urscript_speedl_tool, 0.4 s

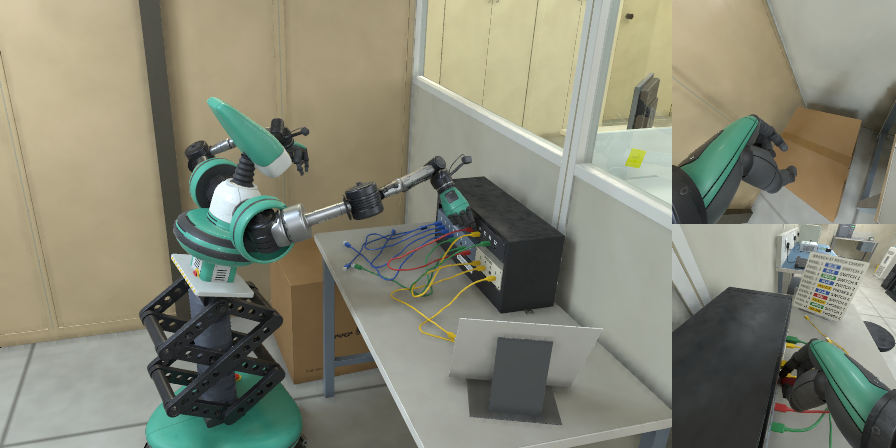R 433 818 1813, 50 86 8, 9 3 -100, 0, tips 4 42 120, 15 62 126, 6 45 62, -10 43 56, -22 42 50. L -123 813 2320, 21 98 -8, -36 0 -93, 14, tips 15 -27 124, 15 -68 126, 6 -43 74, -10 -40 66, -21 -39 59. Base. Camera 1776, 0 41 91, 100 0 0

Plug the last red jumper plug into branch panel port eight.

speedl(in_tool([0.007, -0.004, 0.002, 0.00, 0.01, 0.05]), a=5) # right
rq_move(255) # right
set_thumb([0.000, 0.000, 0.000]) # right
set_index([0.000, 0.000, 0.000]) # right
set_middle([0.000, 0.000, 0.000]) # right
set_ring([0.000, 0.000, 0.000]) # right
set_little([0.000, 0.000, 0.000]) # right
speedl(in_tool([0.000, 0.000, 0.000, 0.00, 0.00, 0.00]), a=5) # left
rq_move(218) # left
set_thumb([0.000, 0.000, 0.000]) # left
set_index([0.000, 0.000, 0.000]) # left
set_middle([0.000, 0.000, 0.000]) # left
set_ring([0.000, 0.000, 0.000]) # left
set_little([0.000, 0.000, 0.000]) # left
set_base([-0.001, 0.000, -0.001])
